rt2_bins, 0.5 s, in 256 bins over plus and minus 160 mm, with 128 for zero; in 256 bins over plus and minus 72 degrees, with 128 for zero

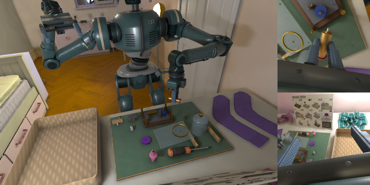R 324 -350 465, 86 28 -43, 32 -95 1, 110. L 415 87 132, 3 0 -100, -71 71 -2, 18. Base. Camera 993 -201 590, -82 15 -55, 23 97 -7

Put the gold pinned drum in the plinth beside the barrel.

0 128 128 128 128 128 128 0 127 63 115 128 130 178 227 128 128 128
